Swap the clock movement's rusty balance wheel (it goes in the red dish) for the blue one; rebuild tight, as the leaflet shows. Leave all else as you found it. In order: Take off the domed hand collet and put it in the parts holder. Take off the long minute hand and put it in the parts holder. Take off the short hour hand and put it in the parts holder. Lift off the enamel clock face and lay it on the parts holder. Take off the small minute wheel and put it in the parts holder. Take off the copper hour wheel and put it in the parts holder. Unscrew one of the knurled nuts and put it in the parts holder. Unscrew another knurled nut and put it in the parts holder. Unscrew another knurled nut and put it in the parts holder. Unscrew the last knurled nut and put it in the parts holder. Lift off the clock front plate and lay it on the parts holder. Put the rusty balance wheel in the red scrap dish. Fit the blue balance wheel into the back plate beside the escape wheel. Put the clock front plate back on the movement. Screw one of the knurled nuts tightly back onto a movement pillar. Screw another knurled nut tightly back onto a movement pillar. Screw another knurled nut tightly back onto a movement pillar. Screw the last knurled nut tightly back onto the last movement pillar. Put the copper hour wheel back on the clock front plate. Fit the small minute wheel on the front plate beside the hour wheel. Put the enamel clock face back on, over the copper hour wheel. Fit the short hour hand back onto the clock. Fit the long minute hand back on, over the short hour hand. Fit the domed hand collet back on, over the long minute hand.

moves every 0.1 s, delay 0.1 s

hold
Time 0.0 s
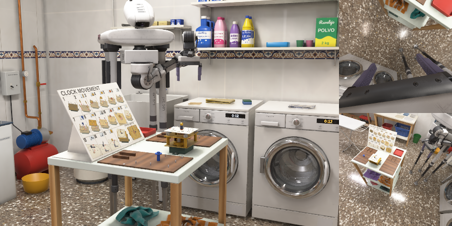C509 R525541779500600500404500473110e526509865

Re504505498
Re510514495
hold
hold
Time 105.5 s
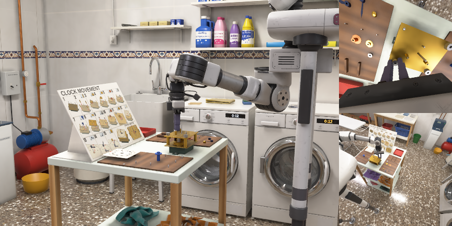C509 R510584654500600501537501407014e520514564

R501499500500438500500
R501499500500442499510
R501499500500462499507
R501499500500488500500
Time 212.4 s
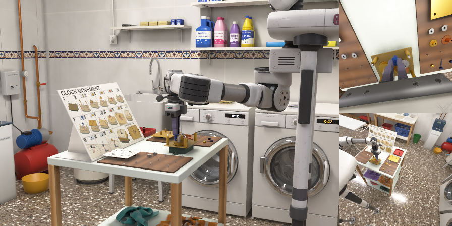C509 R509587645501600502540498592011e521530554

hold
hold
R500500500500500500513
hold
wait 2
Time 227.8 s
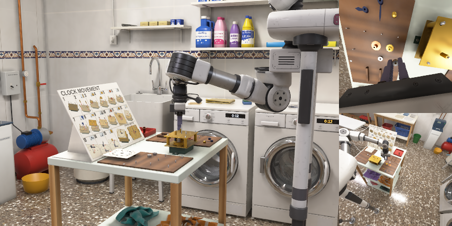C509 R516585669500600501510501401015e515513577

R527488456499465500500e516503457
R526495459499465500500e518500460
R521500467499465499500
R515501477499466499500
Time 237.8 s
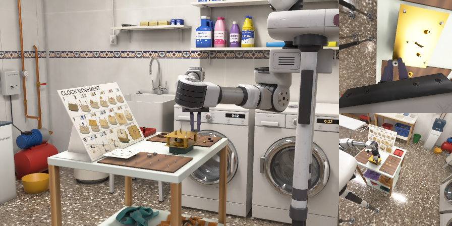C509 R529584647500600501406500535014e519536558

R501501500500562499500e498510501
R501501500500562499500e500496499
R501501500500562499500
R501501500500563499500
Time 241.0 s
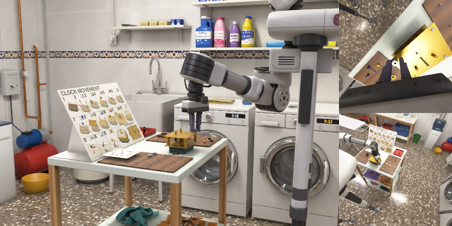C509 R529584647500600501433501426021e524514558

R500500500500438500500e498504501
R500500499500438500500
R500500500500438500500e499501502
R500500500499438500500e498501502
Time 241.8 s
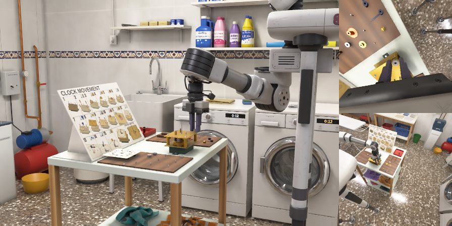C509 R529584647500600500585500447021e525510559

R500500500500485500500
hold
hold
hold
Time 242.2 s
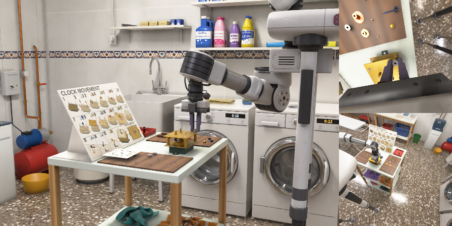C509 R529584647500600499591500458015e524513559

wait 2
R500500500500524500500
R500500500500549500500
R500500500500561500500e493524498
R500500500500562500500
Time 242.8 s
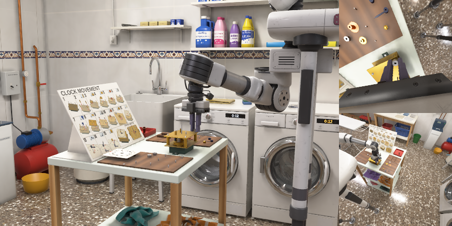C509 R529584647499600500565500424015e522518558

R501500500500562499500
R501500500500562499500
R501500500500562499500
R501500500500563500500
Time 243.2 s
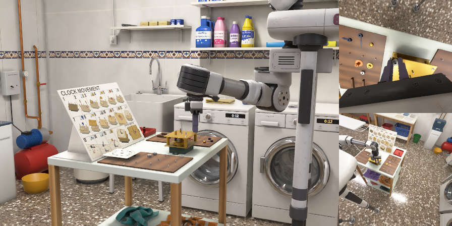C509 R529584648499600500483500401015e520526558

R501500500500563500500e496521500
R501500499500562500500
R501500499500562499500
R501500500500562499500
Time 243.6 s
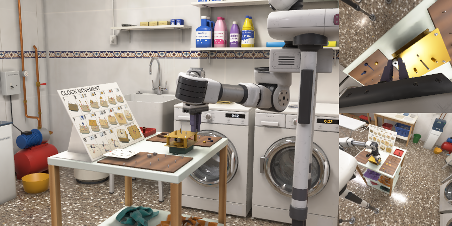C509 R529584648499600501413500450014e519533558

R501500500500562499500
R501500500500562500500
R501500499500562500500e498516502
R501500499500562500500e500501501
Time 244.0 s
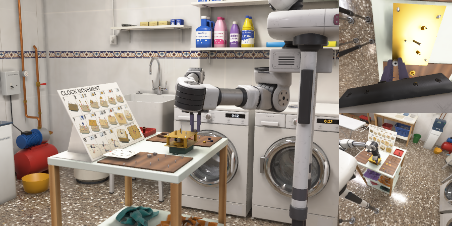C509 R529584648500600501406500535014e518539558

R501500499500563499500e501494500
R501500500500563499500
R501500499500562499500e499503503
R500500499500562500500e500495502
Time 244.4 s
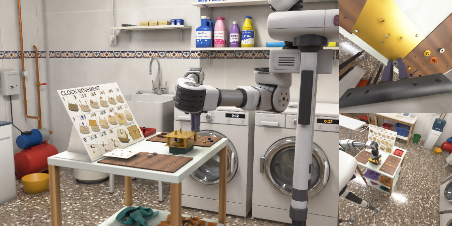C509 R529584647501600501468499595014e518539559

R500500499500562500500
R500500499500562500500
R500500500500562500500e500494502
R500500500500562500500e501489500
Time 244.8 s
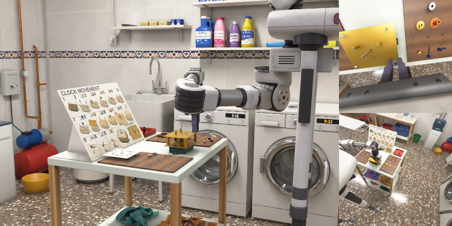C509 R529584647501600500552499585014e518538559

R500500500500562500500
R500500499500558500510
R500500500500538500507
R501500500500512500500
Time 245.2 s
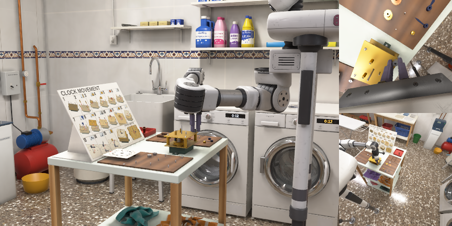C509 R529584647500600500598500519014e518539559

R501500500500479500500
R500500500500453500500
R499500500500440500500
R499500500500438500500
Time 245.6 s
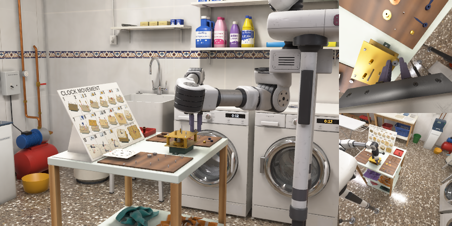C509 R529584647501600500585500553021e518536559

R500500500500438500500
R500500500500438500500
R500500500500438500500
R500500500500438500500
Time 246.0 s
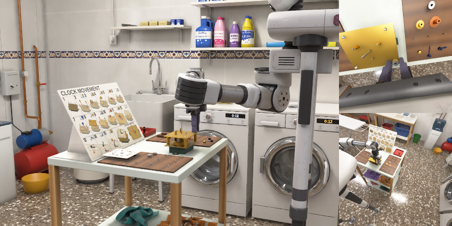C509 R529585647501600500513500599021e520529558

R500500500500438500500
R500500500500438500500
R500499500500438500500
R500499500500438500500
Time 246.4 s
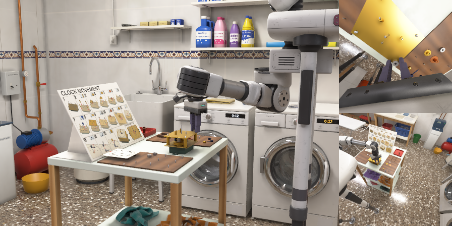C509 R529585647501600501432500573021e522521557

R500500500500437500500e505483499
R500500500500437500500
R499500500501438500500
R499500500500438501500e501496500
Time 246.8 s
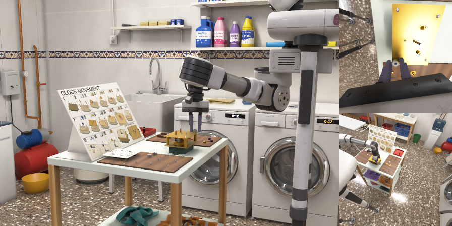C509 R529584647501600501400501494021e524514558

R500500500500438500500
R500500501500438500500e498502501
R500500500500438500500e499501500
R500500500500438500500e499501501
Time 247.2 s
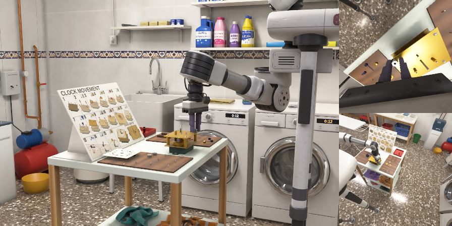C509 R529584647500600501441500419021e524514558

R500500499500438500500e499503501
R500500500500438501500e500498501
R500500500500438500500e498505501
R500500500500438500500e500499502
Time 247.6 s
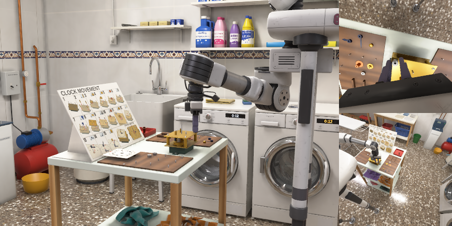C509 R529585647499600500525501403021e523514558

R500500500500438500500
R500500500500442500479
R500499500500462500500
R500500500500484500500
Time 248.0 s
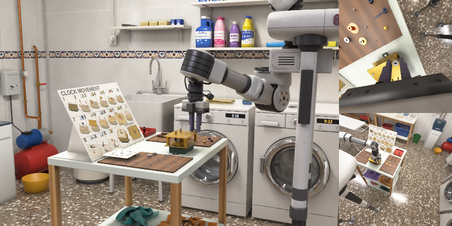C509 R529585647500600500588500453021e525509559

R500500500
hold
hold
R500500500500525500500e496511498
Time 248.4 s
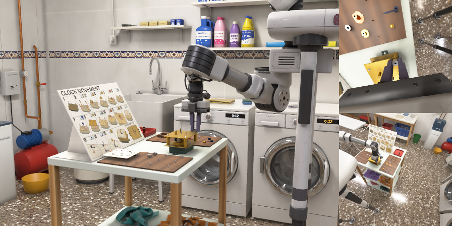C509 R529584647500600500591500458015e525508559

R500500500500549500500
R500500500500561500500
R500500500500562500500e493523498
R500500500500562500500
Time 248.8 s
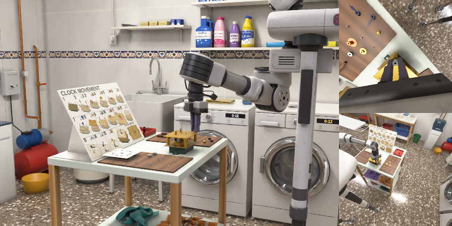C509 R529584647499600500537500407014e523517558

R500501500500562500500
R501501500500562500500
R501501500500562500500e495523500
R501501500500563500500
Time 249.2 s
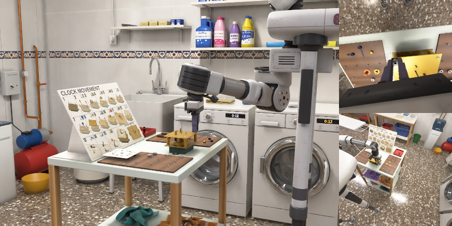C509 R529584648499600501452500412014e521525557

R501501499500563499500
R501501499500562499500
R501501499500562500500
R501501499500562500500
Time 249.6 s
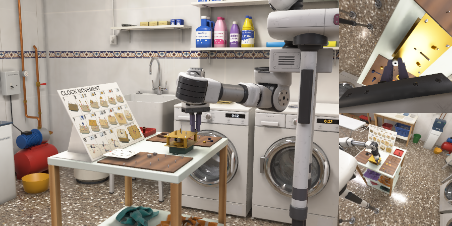C509 R529584648500600502402500482014e519532557

R501501499499562500500e496518504
R501501499499562500500
R501501499499562499500
R500501499500562499500e500503501
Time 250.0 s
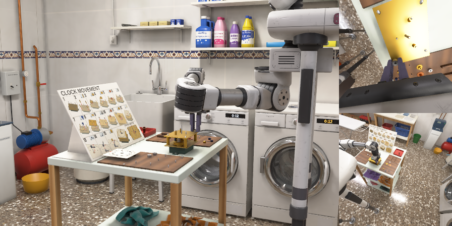C509 R529584648501600501430500572014e518539558

R500501499500563499500e501494500
R500501499500562500500
R500501499500562500500
R500501499500562500500e500496502
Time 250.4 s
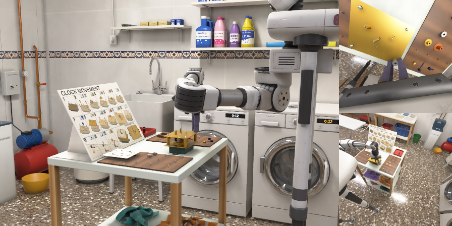C509 R529584647501600501500499600014e518539559

R500501499500562500500e501491501
R500501500500562500500
R500501500500562500500
R500501500500563500500
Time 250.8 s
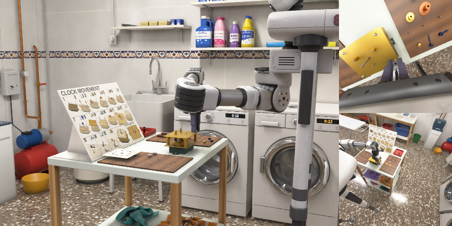C509 R529584647501600500577500564014e518539559

R500501500500559500510
R500501500500538500507
R501501500500512500500
R501501500500479500500
